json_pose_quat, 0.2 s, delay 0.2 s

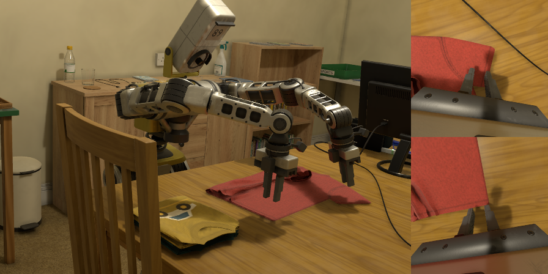R 582 -119 817, -1 0 -100, 100 2 -1, 24. L 632 196 815, 15 25 -96, 86 -52 0, 24. Base. Camera 1355 -1162 1302, -69 68 -25, 69 72 8
{"right": {"position": [0.582, -0.119, 0.817], "rotation": [0.003, -0.698, -0.716, 0.002], "gripper": 0.024}, "left": {"position": [0.632, 0.196, 0.815], "rotation": [0.074, -0.862, -0.485, -0.129], "gripper": 0.024}, "base": [0.000, 0.000, 0.000]}

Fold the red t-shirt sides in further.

{"right": {"position": [0.586, -0.119, 0.789], "rotation": [-0.002, -0.699, -0.716, -0.002]}, "left": {"position": [0.648, 0.199, 0.791], "rotation": [0.074, -0.861, -0.485, -0.134]}}
